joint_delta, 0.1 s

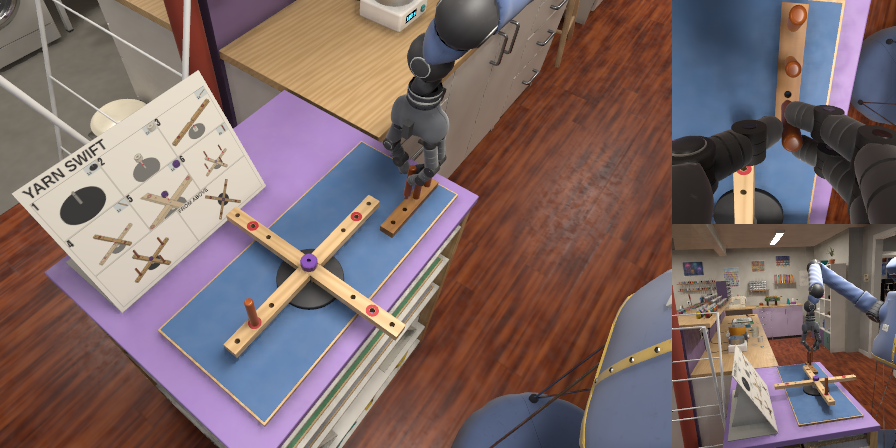R joints 134 31 -125 121 -62 27 1, 641 -132 161, 0 0 -100, -100 10 0, 3, tips 0 -12 177, 15 10 178, -15 17 178. Torso joints 591. Camera 408 523 908, 31 -50 -81, -85 -53 0

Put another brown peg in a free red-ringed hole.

R499497501497500501500497t500502499i500499500m500497499
